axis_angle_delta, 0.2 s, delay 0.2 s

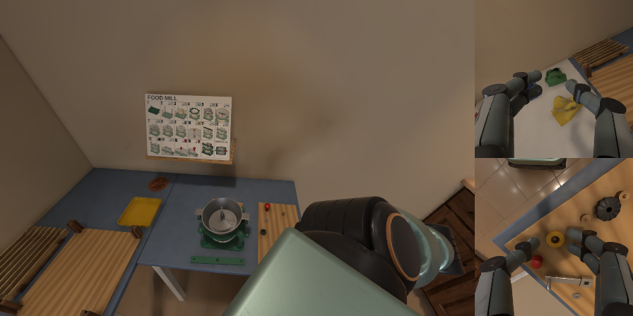R 142 -450 38, -1 1 -100, 100 8 -1, 38, tips 0 -28 146, 12 27 147, -12 27 147. L 507 367 364, 84 43 -34, 29 -87 -39, 32, tips 0 25 145, 12 -24 147, -12 -24 147. Base. Head -48 40. Camera 107 -64 896, 51 -57 -64, -75 -66 0

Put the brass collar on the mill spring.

right position: 0.0 0.1 -1.0; rotation: -0.86 -0.48 -0.17 0.1; gripper: 0.3; thumb: 0.0 1.1 -0.1; index: 0.0 -1.1 -0.1; middle: 0.0 -1.1 -0.1
left position: 0.0 0.0 0.0; gripper: 3.3; thumb: 0.0 0.1 0.0; index: 0.0 0.0 0.0; middle: 0.0 -0.1 0.0
base: 0.0 0.0 0.0
